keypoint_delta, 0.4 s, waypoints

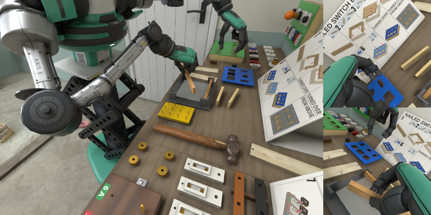R 95 272 583, 18 93 31, 97 -22 10, 5, tips 15 37 124, 23 56 126, 6 56 125, -10 42 56, -22 42 51. L 283 212 666, 1 100 0, -77 0 64, 50, tips 15 -14 124, 24 -79 125, 6 -79 126, -10 -41 66, -21 -39 59. Base. Camera 1185, -1 62 78, 100 2 0

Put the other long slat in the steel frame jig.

R501513568481508469472518452t503521492i498488496m499491496r500500500l500500500 L500500500500500500500500500t500500500i500500500l500500500 B500500500
